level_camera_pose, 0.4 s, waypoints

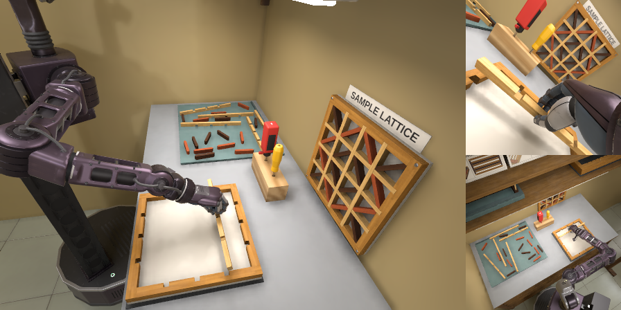R -22 544 442, 27 96 1, 94 -26 20, 7, tips 12 30 105, 20 50 105, 5 50 105, -8 36 47, -18 35 43. Base. Camera 614, 3 61 79, 100 -5 0
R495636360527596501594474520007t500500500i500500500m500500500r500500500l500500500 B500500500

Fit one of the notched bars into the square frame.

R495639361528596498594473520000t501512496i499494498m500493497l500499501
